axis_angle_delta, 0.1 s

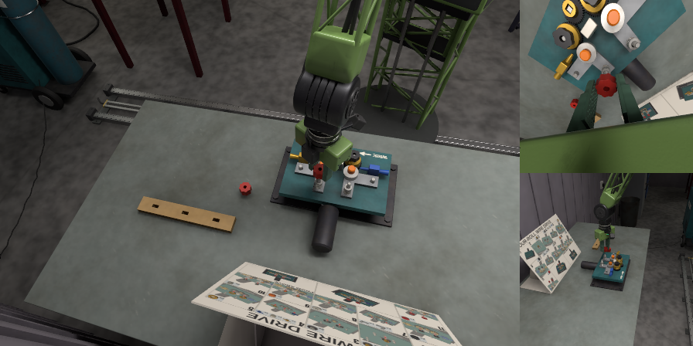R 842 188 975, 0 0 -100, 11 99 0, 31. Base. Camera 1199 422 1648, -34 -42 -84, -67 73 -10

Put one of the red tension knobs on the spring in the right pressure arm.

position: -0.1 -0.1 -0.8; gripper: 1.9
base: 0.0 0.0 0.0
